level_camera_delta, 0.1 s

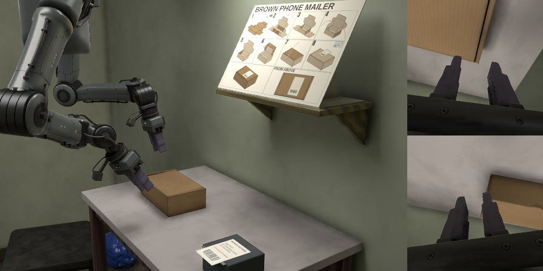R -180 478 1209, 56 81 19, -66 29 70, 24. L -165 446 1510, 25 97 -1, -51 14 85, 40. Base. Camera 616, 0 25 97, 100 0 0

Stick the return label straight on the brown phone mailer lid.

R522504451491487484500 L500500499
